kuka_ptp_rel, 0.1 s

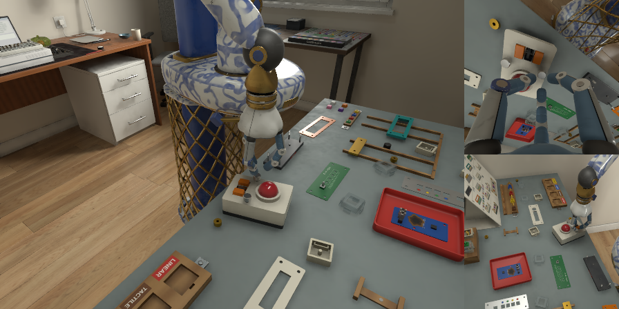R joints 83 51 56 133 -75 42 -78, 331 -181 96, -1 0 -100, -33 94 0, 22, tips 0 -19 147, 17 9 146, -17 9 146. Torso joints 585. Base. Camera 709 -555 480, -65 52 -56, 63 78 -2

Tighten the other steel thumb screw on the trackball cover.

PTP_REL {A1 -0.89, A2 0.96, A3 -1.39, A4 -0.15, A5 -2.03, A6 -0.59, A7 1.58}
GRIP(22.5)
SET_torso({t1 0.9})
